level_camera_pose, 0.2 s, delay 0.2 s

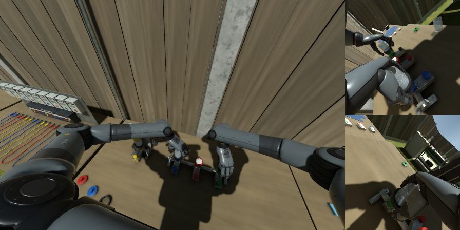R 284 656 277, -1 100 1, 9 1 -100, 66, tips 17 6 124, 27 88 125, 6 88 125, -16 88 121. L 29 658 352, -1 100 -1, -92 0 39, 66, tips 17 -5 124, 27 -88 125, 6 -89 125, -16 -89 121. Base. Camera 777, 0 68 73, 100 0 0
R571664319499600501509501400066t500500500i500500500m500500500r500500500 L507665338499600499408500539066t500500500i500500500m500500500r500500500 B500500500

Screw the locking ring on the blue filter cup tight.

R571664320501600502551501414066 L508665337501600499405501469066i501500500m500501500
